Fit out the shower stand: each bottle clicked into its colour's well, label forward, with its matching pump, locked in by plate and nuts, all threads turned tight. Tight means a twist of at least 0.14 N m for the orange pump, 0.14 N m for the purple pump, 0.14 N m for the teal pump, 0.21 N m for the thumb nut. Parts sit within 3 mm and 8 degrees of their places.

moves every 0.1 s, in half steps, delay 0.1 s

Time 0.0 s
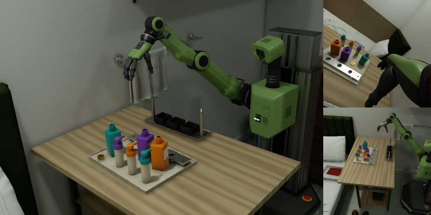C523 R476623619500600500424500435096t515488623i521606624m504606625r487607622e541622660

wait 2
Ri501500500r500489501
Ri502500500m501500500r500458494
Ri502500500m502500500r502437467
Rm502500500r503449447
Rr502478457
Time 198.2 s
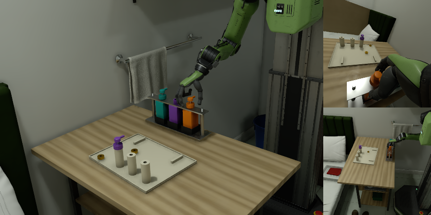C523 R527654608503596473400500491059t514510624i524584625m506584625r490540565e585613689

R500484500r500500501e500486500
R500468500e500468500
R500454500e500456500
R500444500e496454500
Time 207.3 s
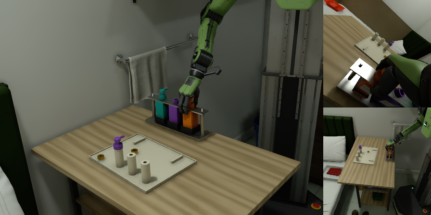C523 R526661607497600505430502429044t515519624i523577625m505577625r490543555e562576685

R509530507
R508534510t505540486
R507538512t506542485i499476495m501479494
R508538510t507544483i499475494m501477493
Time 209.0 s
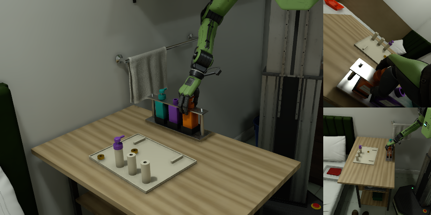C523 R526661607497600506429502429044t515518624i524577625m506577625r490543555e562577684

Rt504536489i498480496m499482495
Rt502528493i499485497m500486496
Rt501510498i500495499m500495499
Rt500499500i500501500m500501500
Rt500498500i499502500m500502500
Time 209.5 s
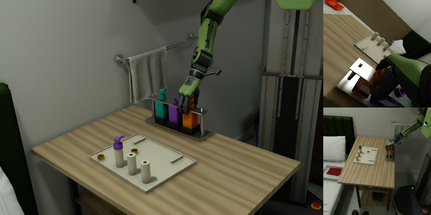C523 R526661607497600506429502429045t515517624i524578625m507578625r490543555e562577684

Rt499498500i499503500m500503500
R506500504t499497500i500504500m500504500
Rt499488500i500511500m500511500r500498505
Rt500487500i500509500m500509500r500499505
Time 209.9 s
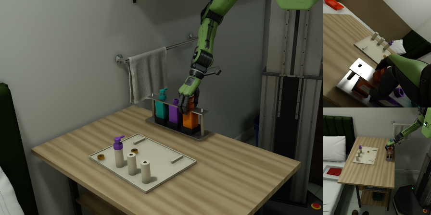C523 R526661607497600506429502429054t515513624i524582625m507582625r490543555e562576684

Rt500492500i500504500m500504500r500499505
Rt501499500r500499506
Rt500502500
Rr500499504
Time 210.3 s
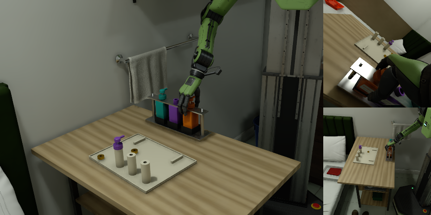C523 R526661608497600507429503430070t515503624i524588625m507588625r490540563e562576685

Rt500502501
Rr500500501
hold
R500496500
R500480500
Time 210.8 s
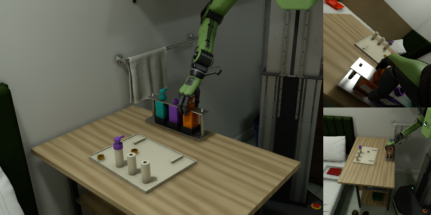C523 R527661608497600507429503430068t515505625i524588625m507588625r490540566e562576685

R500458500
R498434501
R495418498
R480422482500500506500
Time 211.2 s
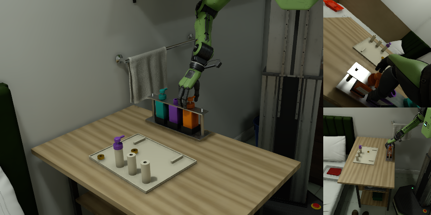C523 R526651608497600507429503430068t515506625i524588625m507588625r490540566e556570687

R462436464503502514500
R437454445502508521500
R419466431498514522500
R408476425495520519500
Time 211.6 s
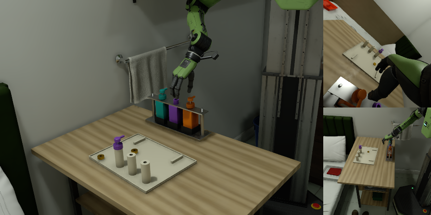C523 R516638600487599508427496432068t515506625i524588625m507588625r490540566e545563684

R405480424493522516500
R403482425493526509500
R403482425494528507500
R405482424494526502500
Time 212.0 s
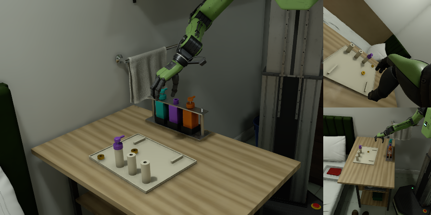C523 R497635584479598506417486446067t515506625i524588625m507588625r490540566e546578669

R408482427494526500500
R412480430494526496500
R415480433497524493500
R418480434496522491500
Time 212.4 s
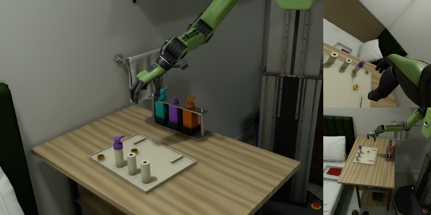C523 R479631569482598507408486463067t515506625i524588625m507588625r490540566e544586645

R421480437496520489500
R426476439496518489500
R432474443495516487500
R439474449493514488500
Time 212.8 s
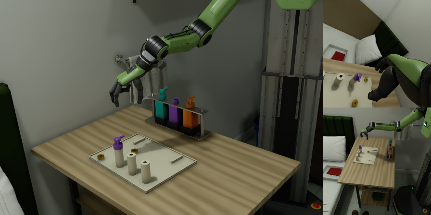C523 R463627556492599506403494476067t515506625i524588625m507588625r490540566e538582620

R447476454491512488500
R463480467493510492500
R477486479494506496500
R491492493
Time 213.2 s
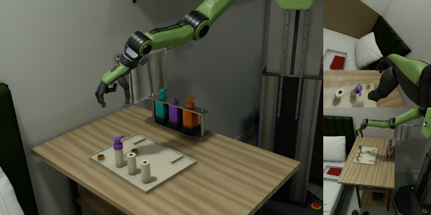C523 R454623547500600501401500485067t515506625i524588625m507588625r490540566e533571602

R497496499
hold
hold
hold
R500508500e500508500
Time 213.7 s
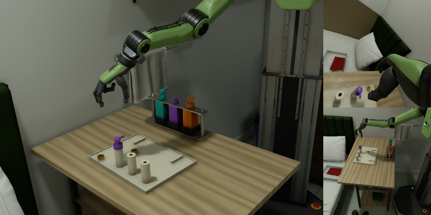C523 R453622546500600500401500485067t515506625i524588625m507588625r490540566e532569601

R500522500e500522500
R500536500e500538500
R499548498e500546500
R499558498e501548497
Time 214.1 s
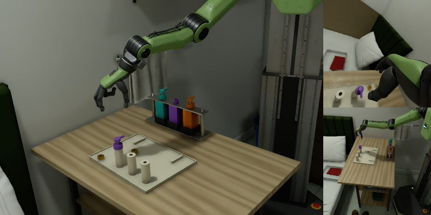C523 R453628546500600500401500485067t515506625i524588625m507588625r490540566e532573601

R502558499e501548497
R502552499e502548499
R502548499e500546500
R500546500e500546500
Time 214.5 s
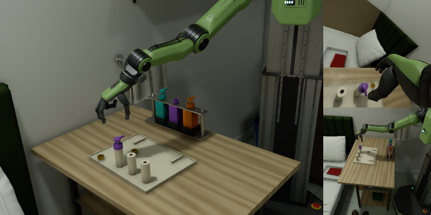C523 R453639546500600500401500485067t515506625i524588625m507588625r490540566e532583600

R500546500e500546500
R500548500e500546500
R502542499e500546500
R502532499e499544503
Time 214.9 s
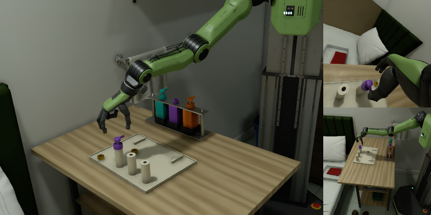C523 R453649546500600500401500485067t515506625i524588625m507588625r490540566e532593600

R500516500e499526503
hold
hold
hold
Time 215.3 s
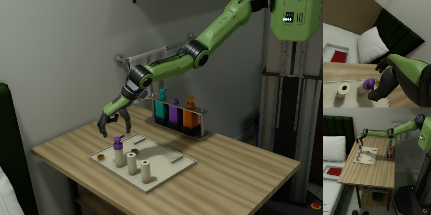C523 R453652546500600500401500485067t515506625i524588625m507588625r490540566e532599601

hold
R502508499500500500500i500499500m500498500
R501514497500498500500t500503500i500495500m500495500
R501522497500496500500
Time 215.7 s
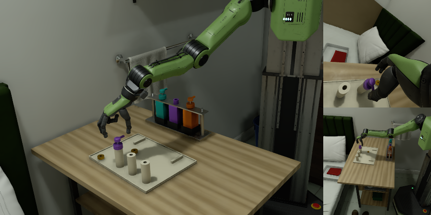C523 R453653546500600500401500485067t515506625i524587625m507587625r490540566e532599601

R499528498500496500500t500503500i500495500m500495500
R500536500500496500500t500503500
R500536500500494500500t500503500
R502530499t500503500
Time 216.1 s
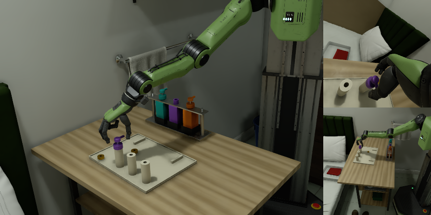C523 R453659546500600500402500482057t515509625i524582625m507581625r490540566e532598599

R502524499498496501500i500498500m500498500
R500518500498496501500t500510499i500494499m500495499r500500498
R500514500t500503500i500498500m500499500r500501500
R500508500500498500500t500499500i500502500m500502500r500500501
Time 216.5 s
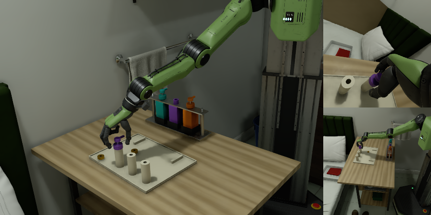C523 R453664546500600500402500479047t515516624i524578625m507578625r490540565e533598597

Rr500500501
hold
hold
Rt500505500i500496500m500496500
Rt500513500i500488500m500488500
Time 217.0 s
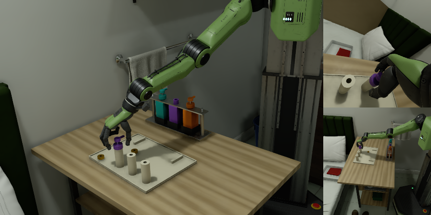C523 R453665546500600500402500478053t515513625i524581625m507581625r490540566e533597597

Ri500488500
hold
Rt500507498r500500499
Rt501517495i499493498m499493498r500500497
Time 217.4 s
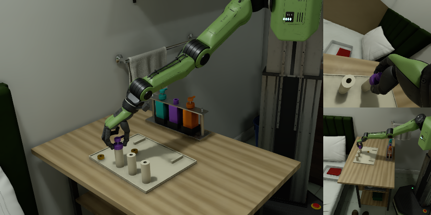C523 R453665546500600500402500478031t515524625i524570625m507570625r490540566e533597597

Rt503526491i498487496m499488495
Ri498486496r500500497
Rt503525492i498485496m500487495r500500497
hold
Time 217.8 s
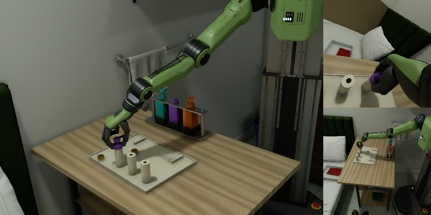C523 R453665546500600500402500478027t515527624i524569625m506569624r490540562e533597597

Rt502525492r500500497
Rm500488496
Rr500501497
R500496500
R500488500500502500500
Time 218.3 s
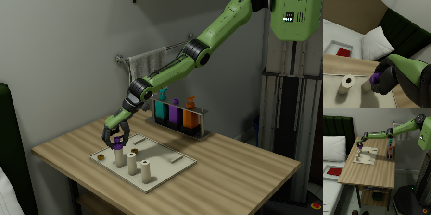C523 R453665546500600500402500478027t515527624i524569625m506568624r490541559e533597597

R500474500500504500500r500501498
R500454500500508500500
R503436501500510500500
R506416500500510500500
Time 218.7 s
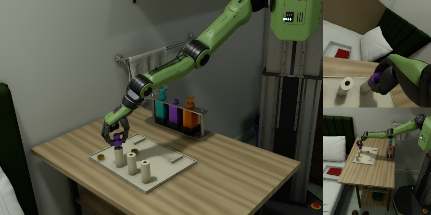C523 R453660546500600500402500481027t515527624i524569625m506568624r490542556e532598599

R516408498502510499500
R547426494506502498500
R582456489507494497500
R608476489507486497500
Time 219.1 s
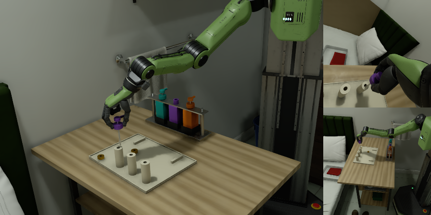C523 R457643546500600501401500487027t515527624i524569625m506568624r490542556e532600603

R615478491506484498500
R618478494504482499500
R619478496502478499500
R620478499502476499500
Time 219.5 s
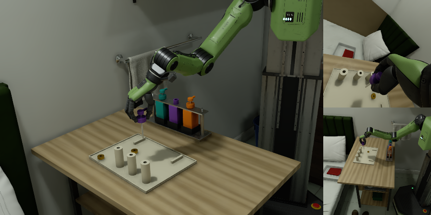C523 R480637544500600505403501476027t515527624i524569625m506568624r490542556e539611609

R621478501501474497500
R622476503501472497500
R621476506499470498500
R620478510497468499500
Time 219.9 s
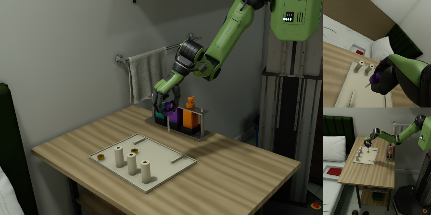C523 R504632545499600505409501460027t515527624i524569625m506568624r490542556e548619614

R619478513497468497500
R613478513497468497500
R600478512495472498500
R577484510495478498500
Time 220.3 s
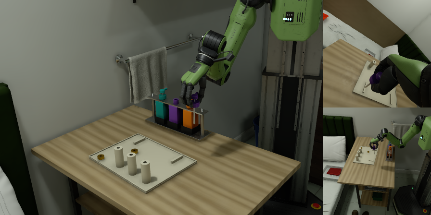C523 R527627548499600503420501440027t515527624i524569625m506568624r490542556e559626617

R554490506497486497500
R529496501499492498500
hold
hold
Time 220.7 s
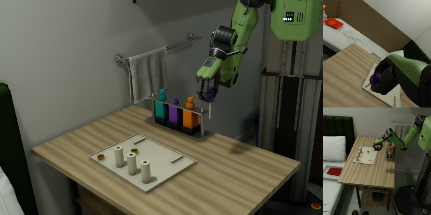C523 R539625550500600500427500432027t515527624i524569625m506568624r490542556e566629618

hold
hold
B500500494
B500500482
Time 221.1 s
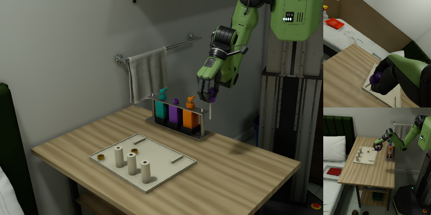C523 R539625550500600500427500431027t515527624i524569625m506568624r490542556e566629617

R501500502 B500500467
B500500454
R499500503t501525491r500501500 B500500443
B500500434
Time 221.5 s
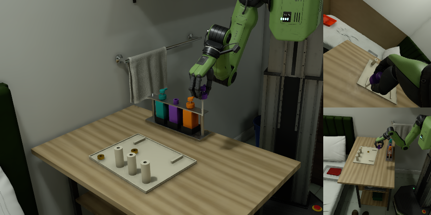C523 R532625560500600500421500439027t515527624i524569625m506568624r490542556e566629623

B500500427
B500500423
R501500502 B500500421
B500500420
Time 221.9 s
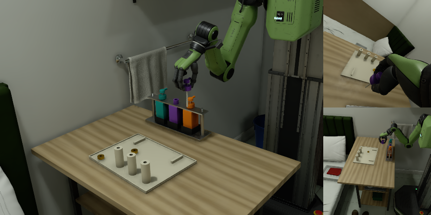C523 R520625585500600500410500457027t514527624i524569625m506568625r490543556e566629639

B500500423
B500500428
B500500436
B500500445
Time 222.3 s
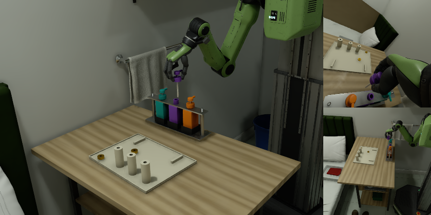C523 R513625612500600500403500478027t514527624i524569625m506568625r490543556e570629655

B500500456
R499498498 B500500469
B500500482
R499500498
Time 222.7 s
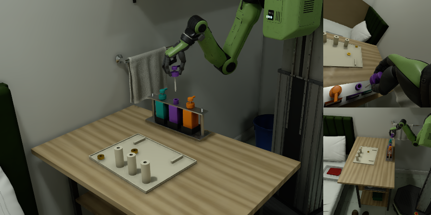C523 R512625627500600500401500489027t514527624i524569625m506568625r490543556e575629664

R501500497
R501500497
Rt503525492
hold
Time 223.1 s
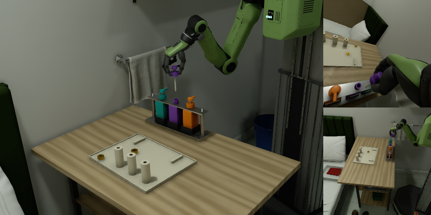C523 R513625627500600500401500489027t514527624i524569625m506568625r490543556e575629665

hold
R500510489498494501500
R502520478496490501500
R502526473498488501500
R501522476498488501500
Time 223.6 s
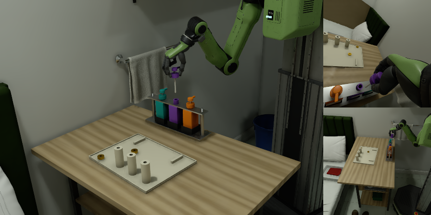C523 R513627625499600499401499486027t514527624i524569625m506568624r490543556e577630663

R500514485
hold
R502502499500498500500
hold
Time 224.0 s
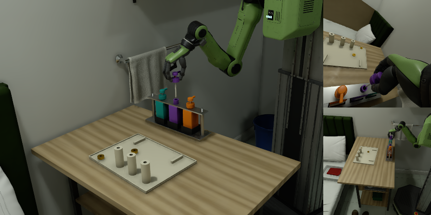C523 R513630622499600498402499481027t514527624i524569625m506568624r490543556e580631661

hold
R499508498501498502500
R499520498503494501500
R499536498504492500500
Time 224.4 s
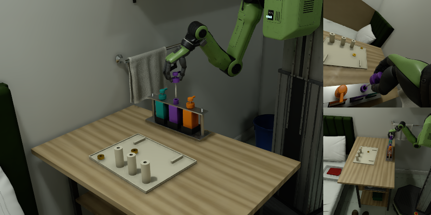C523 R513630622499600498402498479027t514527624i524569625m506568624r490543556e581631662

R500546500503492501500
R500554500501494502500
R500558500
R500556500500498500500
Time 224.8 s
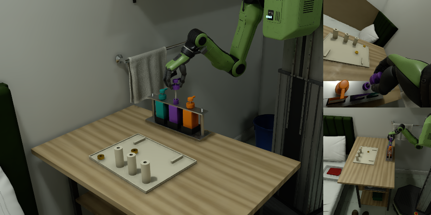C523 R513639622498600500403498474027t514527624i524569625m506568624r490543556e586632664

R502550499t504525492
R502538499500498500500
R500528500
R500522500
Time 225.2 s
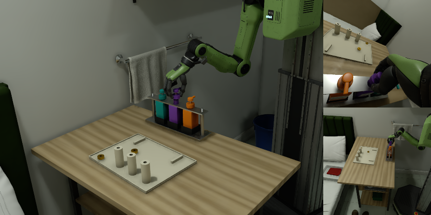C523 R513650622498600500404498473027t515527624i524569625m506568624r490543556e592633666

R500518500
R502510499
hold
R501504497500500500500
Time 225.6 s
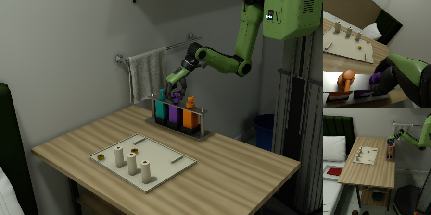C523 R513653622498600500404498473027t516527624i524569625m506568624r490543556e593633667

hold
Rt502519494i499489497m499491497
Rt501507499i500496499m500497499
Rt500499500i500501500m500501500
Rt500498500i500502500m501502500
Rt500497500i500503500m500503500
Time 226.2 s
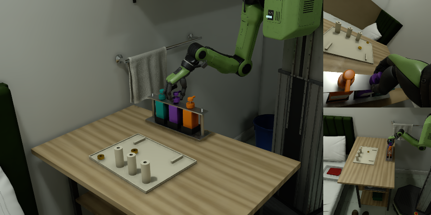C523 R513653622498600500404498473030t515525624i524570625m506569625r490543556e593633667

R500502500t500496500i500504500m500504500
Rt500490500i500509500m500510500r500498504
Ri500507500m500508500r500499505
Rr500499505
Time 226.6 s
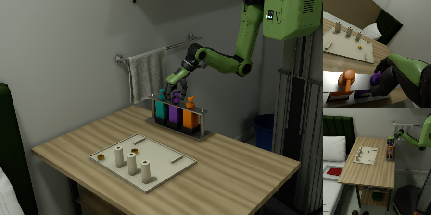C523 R513653622498600500404498473044t515518624i524577625m506577625r490542558e594633667

Rr500499506
hold
Rr500499504
hold
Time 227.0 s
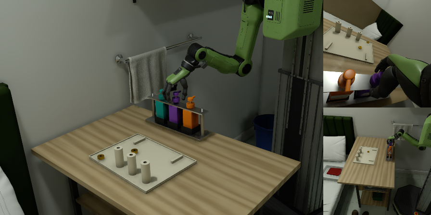C523 R513653622498600500404498473050t515514624i524579625m506580625r490540565e593633667

hold
R498486494499504496500
R496472489496508495500
R492462490
R491462493499502498500
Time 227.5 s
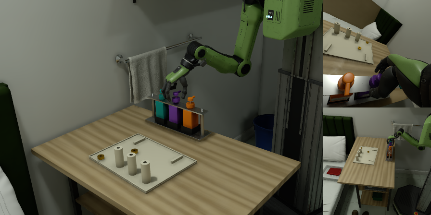C523 R512651621500600498403500475051t515514624i524579625m506580625r490540566e591633665

R486474480499498498500
R481490464495498498500
R470500462
R459500473
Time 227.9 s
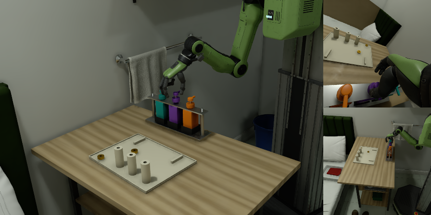C523 R509645617501600497403500475051t515514624i524579625m506580625r490540566e586632660

R454498493503500501500
R456500513505502502500
R463500532508504503500
R477500544510506503500
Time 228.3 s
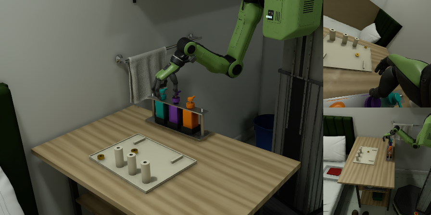C523 R501645614501600498403501476051t515514624i524579625m506580625r490540566e579630657

R497498546508506503500
R516498545508504503500
R532500537
R542500524
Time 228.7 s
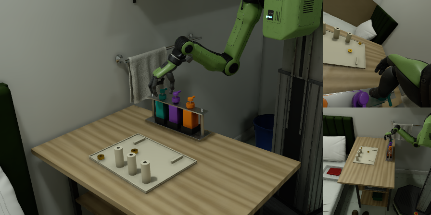C523 R499645623499600504402500479051t515514624i524579625m506580625r490540566e578630664

R548500502497498499500
R545500484493496499500
R533502465490496497500
R519502456490494496500
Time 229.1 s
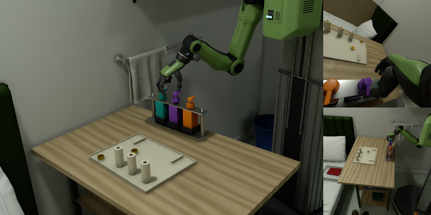C523 R508645625499600503402499478050t514515624i524579625m506580625r490540566e585632667

R500502451491494495500m500500501
R481502454494496496500t502499501
R465500467
R456500481t503501501
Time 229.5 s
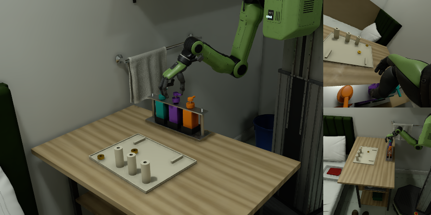C523 R509646616502600497403501475052t513513624i524579625m506580625r490540566e586632659

R453500501503502503500t503503500
R456500520506504504500t502504500
R467500537508506503500t500505499
R484502545510506503500t499505499
